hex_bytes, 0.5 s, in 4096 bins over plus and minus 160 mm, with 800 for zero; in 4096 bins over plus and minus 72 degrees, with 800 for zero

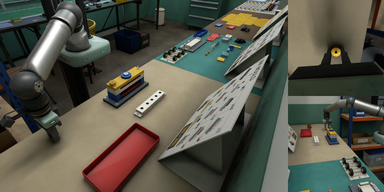R -328 499 394, 0 100 0, -81 0 58, 27. Camera 516, 0 63 78, 100 0 0

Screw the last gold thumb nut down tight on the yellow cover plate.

5CD7C854480380356BD8A
